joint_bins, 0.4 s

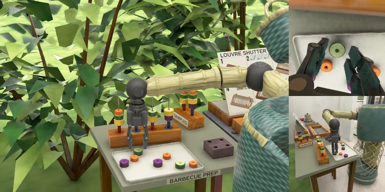R joints 97 3 85 85 97 86 -80, 701 251 56, 0 0 -100, -34 -94 0, 45. Torso joints 567. Camera -918 760 891, 89 -30 -35, -32 -95 -1

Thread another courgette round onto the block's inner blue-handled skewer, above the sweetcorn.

127 128 127 129 127 126 128 103 128
